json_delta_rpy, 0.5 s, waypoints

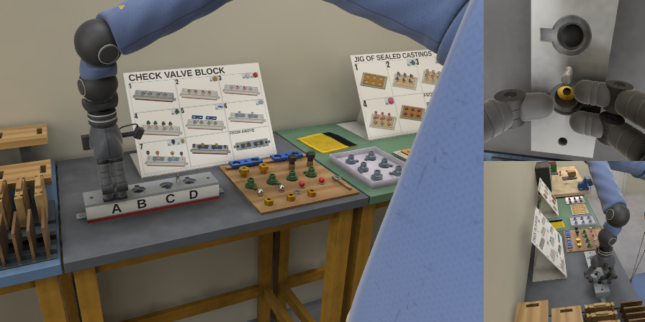R 800 145 50, 7 -4 -100, -92 38 -8, 15, tips 0 -21 159, 15 17 160, -15 16 159. Camera -52 579 520, 65 -65 -39, -71 -70 0

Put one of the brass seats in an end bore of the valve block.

{"arm": {"position": {"x": -0.5, "y": -0.9, "z": 12.2}, "rotation": {"roll": 0.2, "pitch": 0.6, "yaw": 0.0}, "grip": 0.12, "thumb": {"thumb_x": 0.0, "thumb_y": -0.7, "thumb_z": 0.0}, "index": {"index_x": 0.0, "index_y": 2.9, "index_z": 1.2}, "middle": {"middle_x": 0.0, "middle_y": 5.1, "middle_z": 2.4}}}
